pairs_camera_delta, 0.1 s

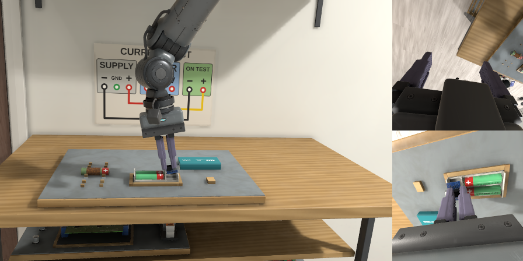R -64 74 840, 13 96 26, -98 16 -11, 11. L -524 -141 722, -6 97 24, 91 -5 41, 94. Base. Camera 1145, 6 -97 -24

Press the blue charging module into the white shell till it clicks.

R: position x=+0 y=+3 z=+1 grip=-11 | L: position x=+0 y=+0 z=+0 | base forward=+0 left=+0 turn_left=+0.0
